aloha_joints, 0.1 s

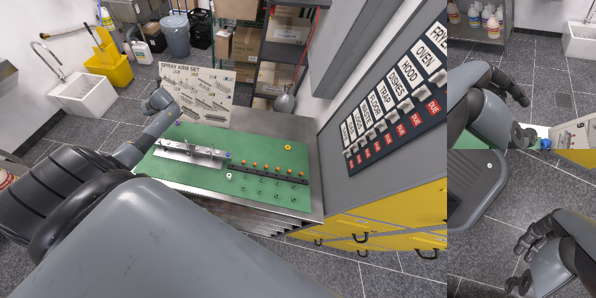R joints -37 12 -8 78 11 -55 -5, 14 -338 702, -78 0 -62, 62 1 -78, 32, tips 17 23 124, 26 71 125, 6 71 124, -15 71 121. L joints 1 39 2 80 -5 -78 145, 479 661 1025, 54 31 -79, 64 -75 15, 17, tips 17 -23 123, 26 -69 125, 6 -44 75, -13 -40 67. Torso joints 878. Base. Head 31 57. Camera 110 35 1619, 46 27 -84, 51 -86 0
[0.015, 0.678, 0.039, 1.394, -0.094, -1.362, 2.537, 0.17, 0.017, -0.023, 0.123, 0.026, -0.069, 0.125, 0.006, -0.044, 0.075, -0.013, -0.040, 0.067, -0.653, 0.215, -0.148, 1.358, 0.194, -0.958, -0.090, 0.33, 0.017, 0.023, 0.124, 0.026, 0.071, 0.125, 0.006, 0.071, 0.124, -0.015, 0.071, 0.121, 0.878, 0.000, 0.000, 0.000, 0.533, 1.001]

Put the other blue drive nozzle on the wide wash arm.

[0.034, 0.664, 0.041, 1.385, -0.114, -1.409, 2.555, 0.18, 0.017, -0.023, 0.124, 0.025, -0.070, 0.125, 0.006, -0.044, 0.075, -0.013, -0.040, 0.067, -0.653, 0.215, -0.148, 1.357, 0.194, -0.958, -0.090, 0.32, 0.017, 0.023, 0.124, 0.026, 0.071, 0.124, 0.006, 0.070, 0.125, -0.015, 0.071, 0.121, 0.878, 0.000, 0.000, 0.000, 0.532, 1.000]
